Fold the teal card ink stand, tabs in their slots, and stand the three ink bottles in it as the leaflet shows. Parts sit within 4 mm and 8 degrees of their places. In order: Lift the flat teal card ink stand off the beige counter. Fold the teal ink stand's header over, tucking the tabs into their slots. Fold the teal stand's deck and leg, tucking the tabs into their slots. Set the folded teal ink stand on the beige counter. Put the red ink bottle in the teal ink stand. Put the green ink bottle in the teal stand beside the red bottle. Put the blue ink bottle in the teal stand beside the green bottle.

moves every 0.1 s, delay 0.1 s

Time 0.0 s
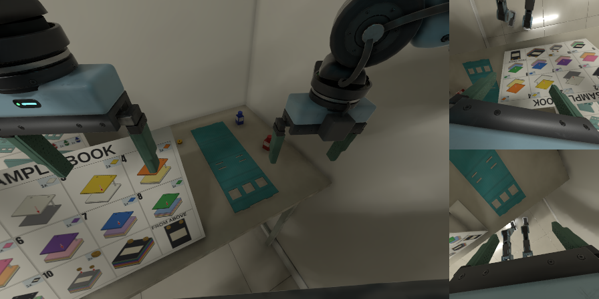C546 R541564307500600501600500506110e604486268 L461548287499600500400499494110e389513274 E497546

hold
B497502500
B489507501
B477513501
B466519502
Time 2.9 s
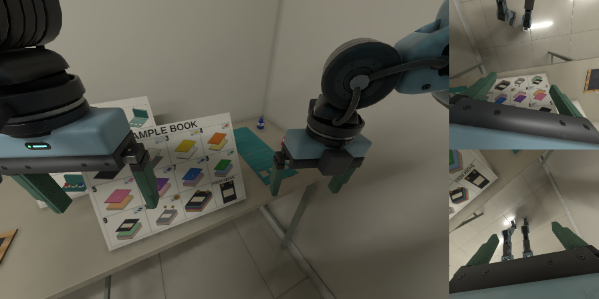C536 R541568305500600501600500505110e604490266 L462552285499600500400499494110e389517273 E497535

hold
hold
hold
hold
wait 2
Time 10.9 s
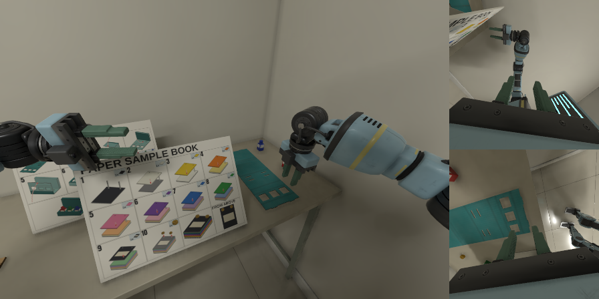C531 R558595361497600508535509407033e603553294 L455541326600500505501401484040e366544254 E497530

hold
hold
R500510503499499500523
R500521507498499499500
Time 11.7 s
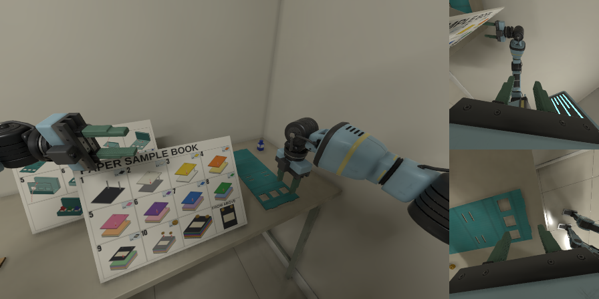C531 R558609365499600502537502407056e596559297 L455541326600500505501401484040e366544254 E497530

R500530505499499499500
R500526503
R500521501
R500518500500500500500
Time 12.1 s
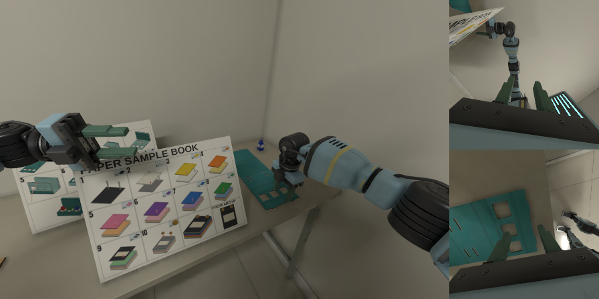C531 R558620367500600500538500408056e592563298 L455541326600500505501401484040e366544254 E497530

R500513500
R500509500
R500505500
hold
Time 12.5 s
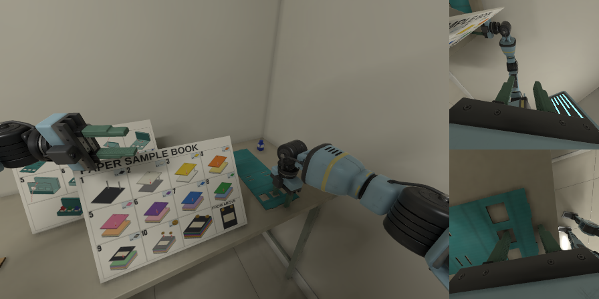C531 R558626367500600500538500408056e592565298 L455541326600500505501401484040e366544254 E497530

hold
R500502500500500500479
hold
hold
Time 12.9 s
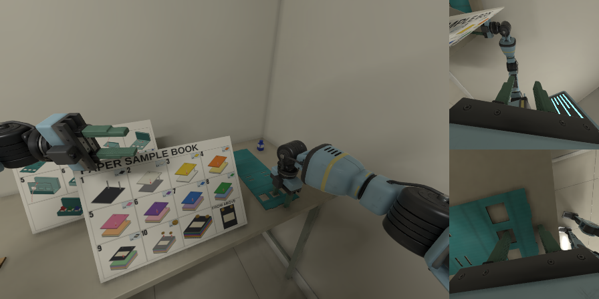C531 R558626367500600500538500408051e591565298 L455541326600500505501401484040e366544254 E497530

hold
R500502501500500501496
hold
R500502500500500500500
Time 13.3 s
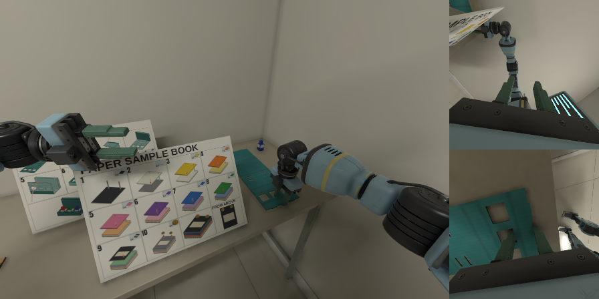C531 R558626367500600500538500408037e592565298 L455541326600500505501401484040e366544254 E497530

R502501496
R505500489
R508500481
R511500475
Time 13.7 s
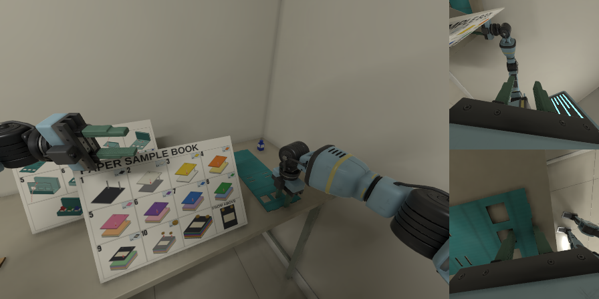C531 R560626363500600500538500408037e597566295 L455541326600500505501401484040e366544254 E497530

R512500471
R513500469
R512500470
R512500473
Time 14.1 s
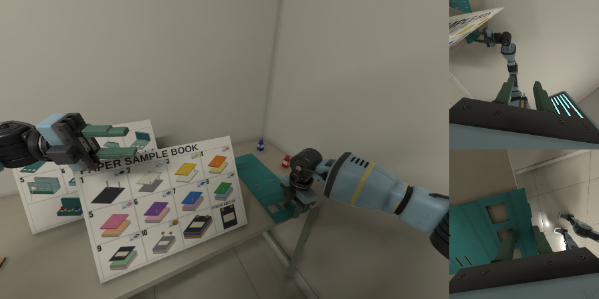C531 R564626352500600501538501408037e608566290 L455541326600500505501401484040e366544254 E497530

R510500478
R508500482
R505500487
R503500491
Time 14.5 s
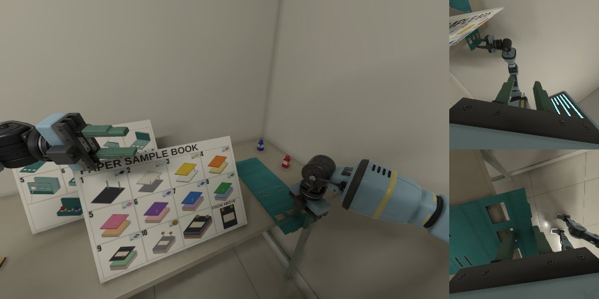C531 R568626342500600500538500408037e617566283 L455541326600500505501401484040e366544254 E497530

R502500495
hold
hold
hold
R500500500500500500511
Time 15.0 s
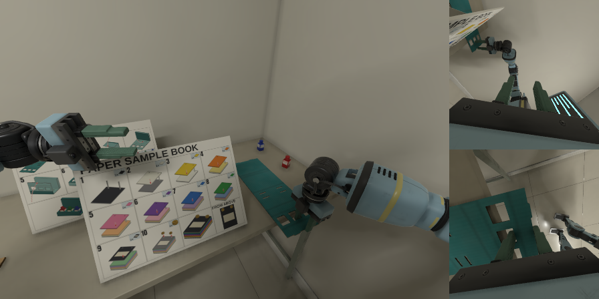C531 R569626341500600500538500408037e618566282 L455541326600500505501401484040e366544254 E497530

hold
hold
hold
R500501500
R500504500
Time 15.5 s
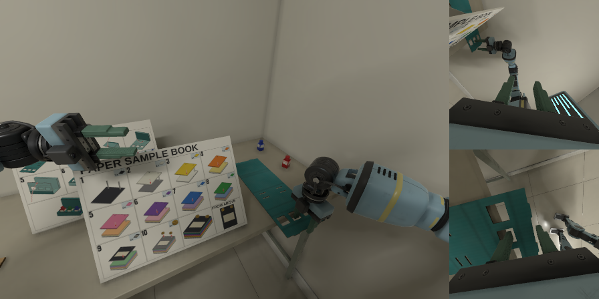C531 R569626341500600500538500408048e619566282 L455541326600500505501401484040e366544254 E497530

R500506500
R500507500
R500505500
hold
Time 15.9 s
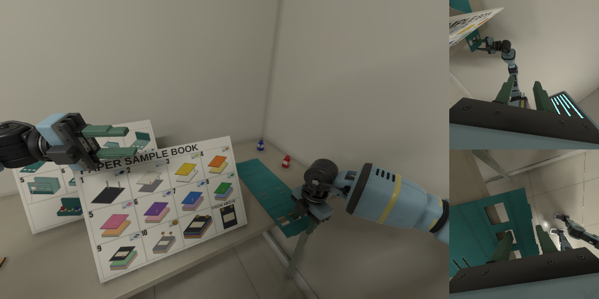C531 R569628341500600500538500408048e618567282 L455541326600500505501401484040e366544254 E497530

hold
hold
R500500500500500500486
hold
hold
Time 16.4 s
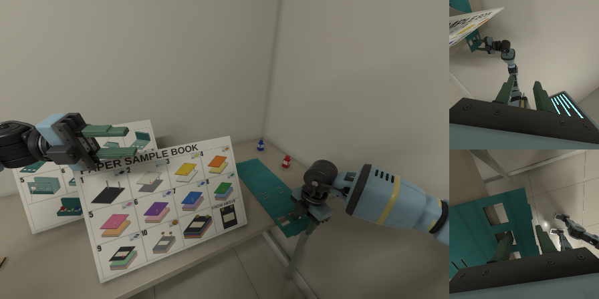C531 R569629341500600500538500408040e618567282 L455541326600500505501401484040e366544254 E497530

R500500500500500500495
R499496500
R498488500501501501500
R497479499502501501500
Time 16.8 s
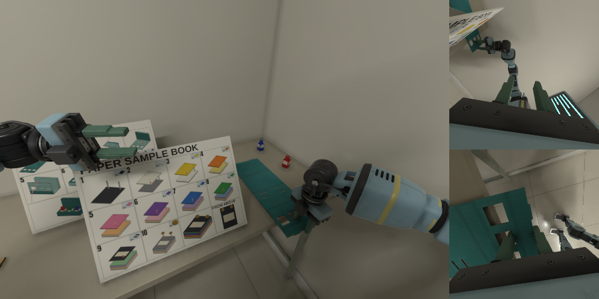C531 R568627341500600500538500408037e618567282 L455541326600500505501401484040e366544254 E497530

R495472497502501501500
R494466496503502501500
R495460495503502501500
R498453493503502501500
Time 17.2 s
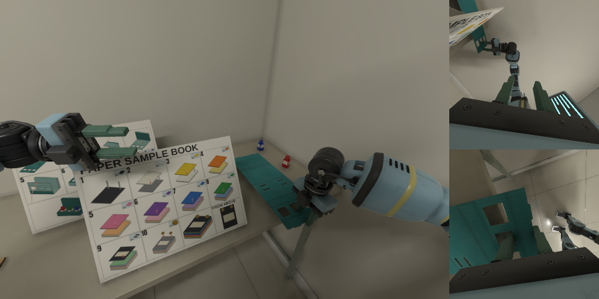C531 R566612339499600505536505407037e621562281 L455541326600500505501401484040e366544254 E497530

R501447491503503501500
R501444489503503501500e508475495
R500441487503503501500
R495442485504504501500
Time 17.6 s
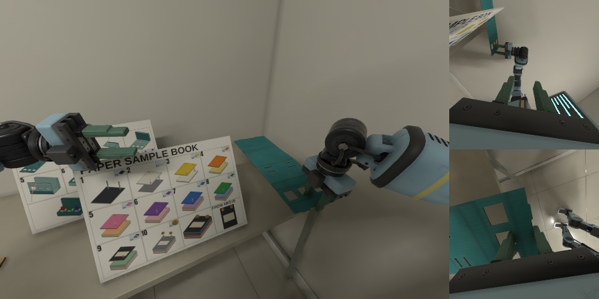C531 R566592335497600509532509406037e623554280 L455541326600500505501401484040e366544254 E497530

R486445482504505501500
R476450479503505501500e491470506
R466457477503505501500e487462507
R459463475503505501500e482462509
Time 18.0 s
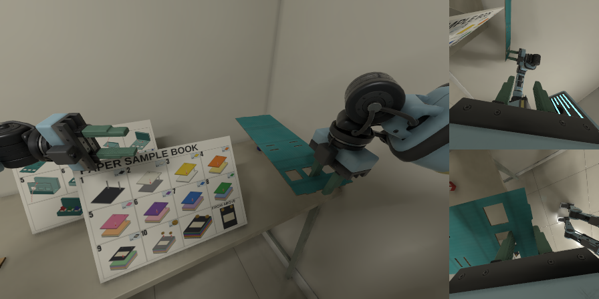C531 R559569327497599515525515404037e622544281 L455541326600500505501401484040e366544254 E497530

R455469475503505501500e476464511 Le500499500
R451477476502505501500e471466512
R447487476502505501500e463471515
R444493477502505500500e457478518
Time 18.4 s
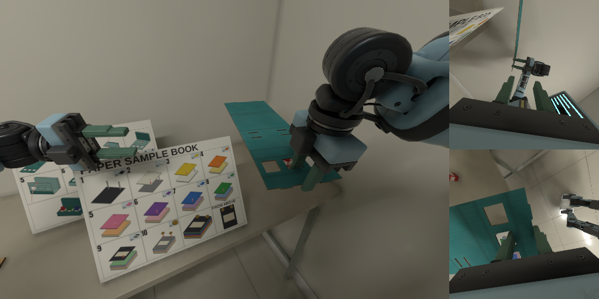C531 R535556315497598519516519403037e608524287 L455541326600500505501401484040e366543254 E497530

R443496478502505501500e452482518
R445496478502504501500e454483514 L506500500
R449495479502504501500e453483510 L516501501
R457491480502504501500e459483505 L529500501
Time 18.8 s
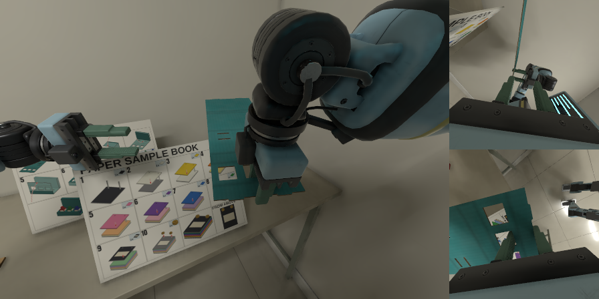C531 R514554307498598522510522403037e593519292 L457541326600500505501401484040e367543254 E497530

R466489482501503501500e466483500 L539500502
R475489485501503501500e474486498 L544501502
R483491489 L542501502
R489493494501501500500 L537500502
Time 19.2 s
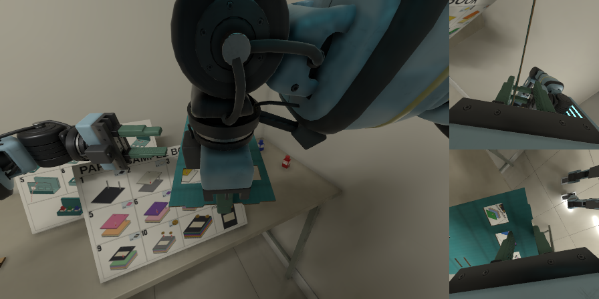C531 R500550300499597524505524403037e578512293 L473541327600500505501401484040e371543262 E497530

L531500502
L524500501
R501500500 L518500500
L511500500
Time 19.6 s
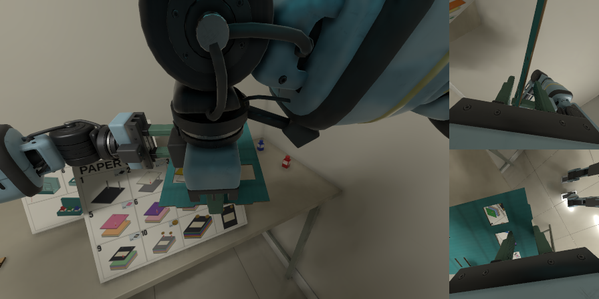C531 R499549299499597524504524403037e574510293 L485541327600500505501401484040e377542269 E497530

hold
hold
hold
hold
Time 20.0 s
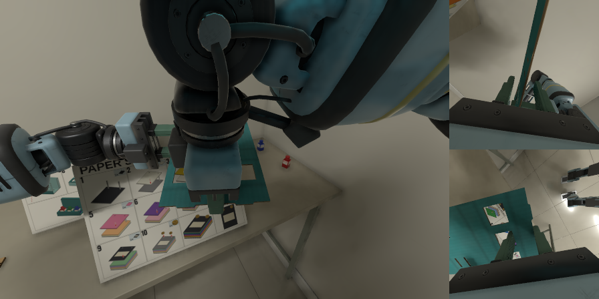C531 R499549299499597524505524403037e574510293 L487541327600500505501401484040e378542270 E497530

L500502501500500500460
L500503501
hold
hold
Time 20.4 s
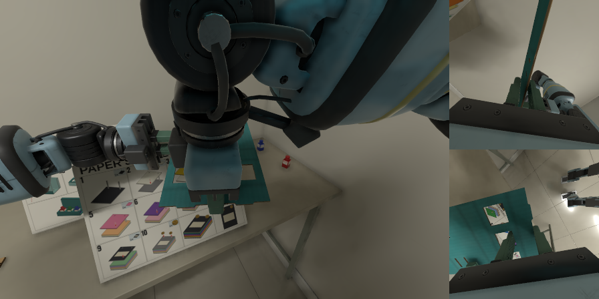C531 R499549299499597524505524403037e574510293 L487542327600500505501401484003e378543270 E497530

hold
hold
R500500500500500500517
hold
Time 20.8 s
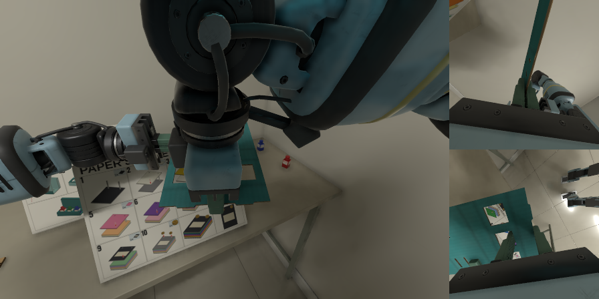C531 R499549299499597524505524403037e574510293 L487542327600500505501401484002e378543270 E497530

hold
hold
R500494498
R500482496
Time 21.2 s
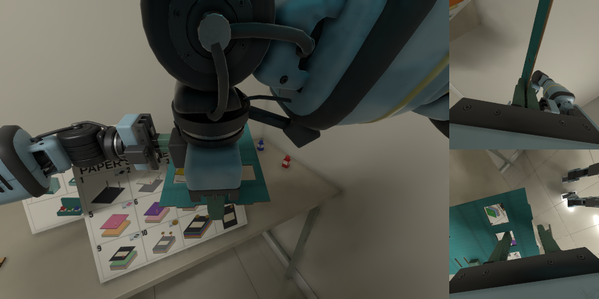C531 R499549299499597524505524403054e574510293 L487542327600500505501401484002e378543270 E497530

R502472495499501501500
R505466496497502503500
R512469503493505508500 L500500499
R522478514488509513500 L501499498
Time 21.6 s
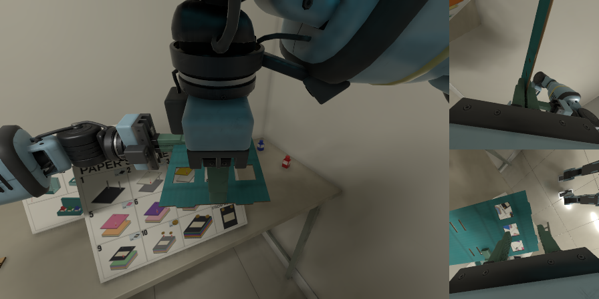C531 R501535298494598519500519402054e577506290 L487542327600500505501401484002e378543270 E497530

R528487521484512517500 L501498496501500500500
R529491524483513519500 L501498495
R528493524483513519500 L500497493502500500500
R525493523483513520500 L500496491503501500500
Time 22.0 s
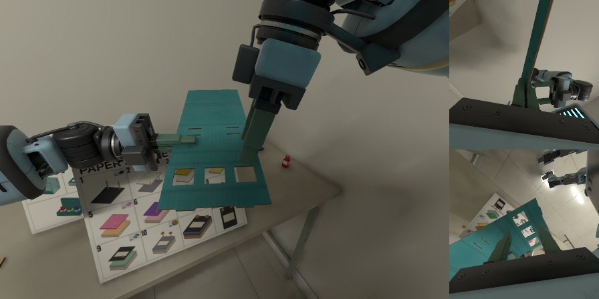C531 R512531306473596501482496402054e590514291 L487541325600500505501402483002e377543269 E497530

R523492524483513520500 L500496490
R522492525483513520500 L500496490502500500500
R520491526483512520500 L500495490503500500500
R518491527484512521500e521521494 L500495489503500500500
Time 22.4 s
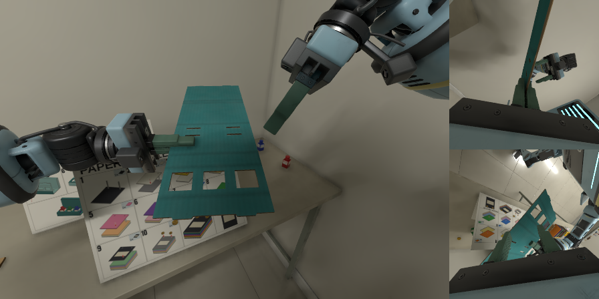C531 R522527316444582486470465411054e604525290 L487539321600500505501402479002e376542268 E497530

R516491528484512521500 L500496488503500500500
R514491529484512521500 L500496489503500500500
R510491532483512521500 L500496490503500500500
R508491534483512521500 L501495489503500500500
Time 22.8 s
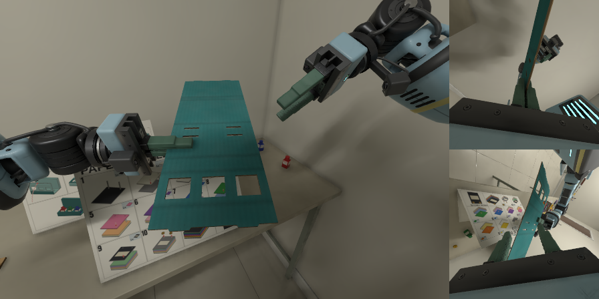C531 R529524329419556482472436429054e611535288 L487537317600500505501403475002e374542265 E497530

R505492537483511521500 L500496490503500500500
R503493539483511521500 L500496491
R498494540484510520500 L500496493502500500500
R493496540485509519500 L500497494502500500500
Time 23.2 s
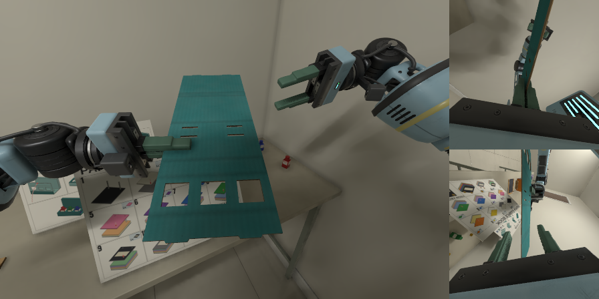C531 R531520347403520487488412455054e609546291 L488535312600500505501404471002e372541263 E497530

R483496534487508516500 L500498495
R471498524490506512500 L500499496501500500500
R465497512495504507500
R466499504498502503500 L499499499
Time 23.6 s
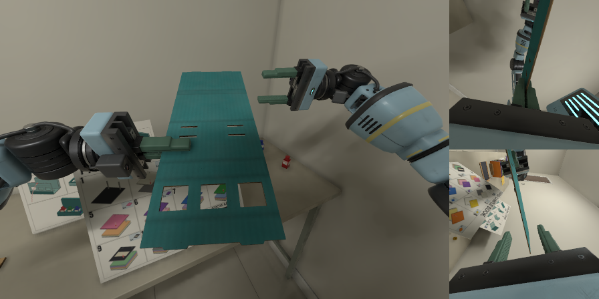C531 R522519358400501494501405468054e603550295 L488535311600500505501405469002e371541262 E497530

R472499499 L500499499
R479500498
R487500499
R494500500
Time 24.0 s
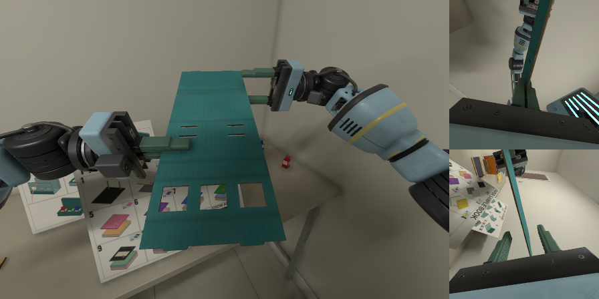C531 R511519358400499495502405469054e597551297 L488535310600500505501405469002e371541262 E497530

hold
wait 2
R499499499500500499460
R498499498500500499460
R498499498500500499460
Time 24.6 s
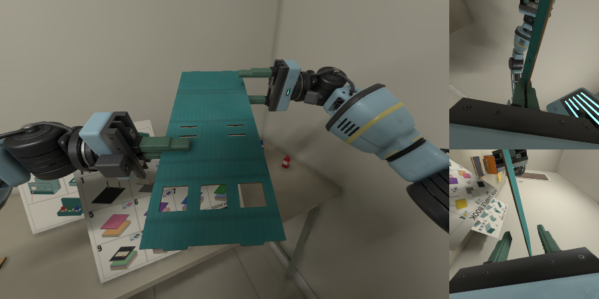C531 R510519358400500495502405469051e597551298 L488535310600500505501405469002e371541262 E497530

R499500499500500500463
R500500500500500500500
hold
R500500501503500500500 L500498500496500500500
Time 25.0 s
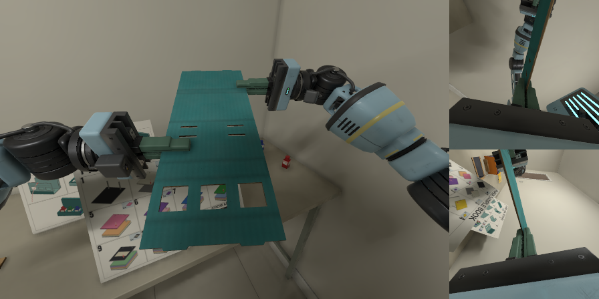C531 R510519357400500495501405469002e597550297 L488535310600500505501405469002e371541262 E497530

R500501502506500501500 L500496500491500499500
R500502502510500501500 L500494500487500499500e501490499
R500502502512500501500 L500493501483500499500
R500502502515500502500 L500491501478500499500
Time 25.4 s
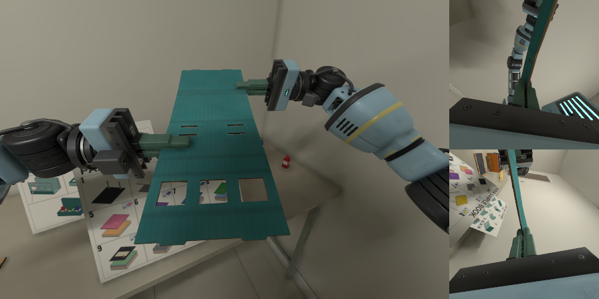C531 R510519358400501495501409459002e596551298 L488533310600500505501401483002e372537262 E497530

R500504502518500502500 L500490502474500499500
R500504501520500502500 L500489503472500499500
R501503499521500502500 L500489503471500499500
R501504497521500502500e503505499 L500488503471500499500
